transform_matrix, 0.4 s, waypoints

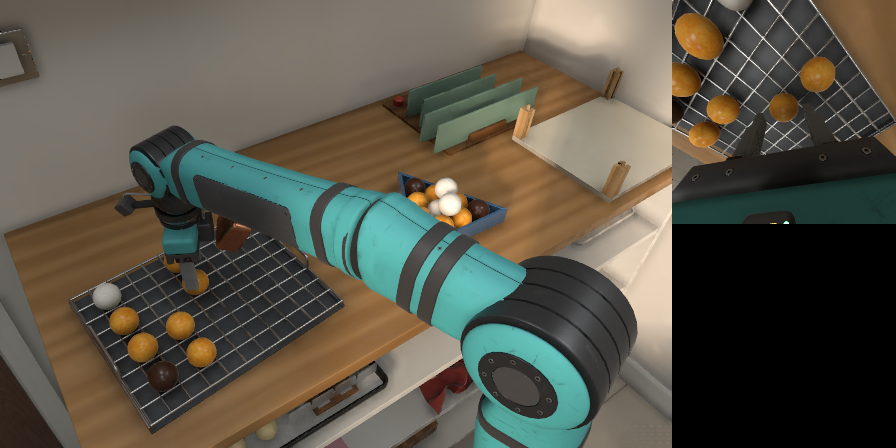R 635 203 68, 0 0 -100, 91 -41 0, 52. Camera -27 336 781, 62 -38 -69, -51 -86 2
matrix: 0.412 0.911 0.001 0.635 0.911 -0.412 -0.004 0.203 -0.003 0.003 -1.000 0.068; gripper: 0.052

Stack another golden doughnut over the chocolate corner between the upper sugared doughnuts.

matrix: 0.412 0.911 0.002 0.635 0.911 -0.412 -0.005 0.203 -0.003 0.004 -1.000 0.040
